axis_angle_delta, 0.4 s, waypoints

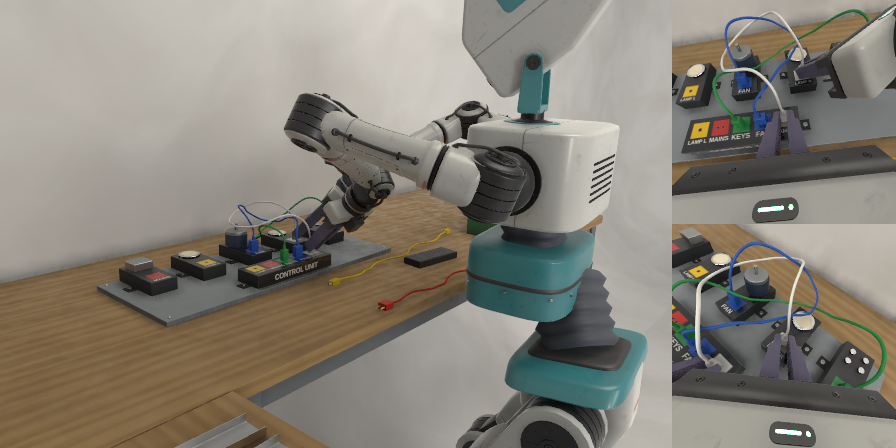R 654 -40 63, 63 33 -70, 47 -88 0, 12. L 551 30 66, 71 -8 -70, -11 -99 0, 12. Base. Camera -283 1124 474, 56 -79 -25, -81 -58 3

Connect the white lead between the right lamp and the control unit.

right position: 0.0 0.0 0.3; rotation: -0.34 0.94 0.01 1.0; gripper: 0.0
left position: 0.0 0.0 0.2; rotation: 0.30 0.96 0.01 1.1; gripper: 0.0
base: 0.0 0.0 0.0
